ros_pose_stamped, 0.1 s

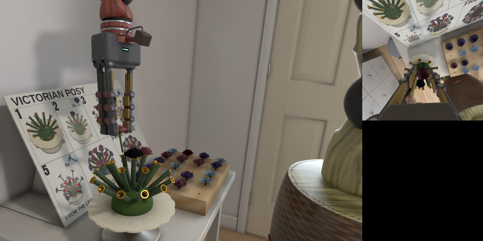R 564 82 224, -9 15 -98, -52 -85 -8, 34. Base. Camera 368 641 390, 11 -96 -25, -99 -14 7
pose: {position: {x: 0.5642, y: 0.0820, z: 0.2244}, orientation: {x: -0.960, y: 0.267, z: 0.065, w: 0.062}}
gripper: {position: 0.0344}
base: {forward: 0.0000, left: 0.0000, turn_left: 0.000}

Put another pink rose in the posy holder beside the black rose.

pose: {position: {x: 0.5606, y: 0.0851, z: 0.2139}, orientation: {x: -0.966, y: 0.243, z: 0.060, w: 0.070}}
gripper: {position: 0.0318}
base: {forward: 0.0000, left: 0.0002, turn_left: 0.000}
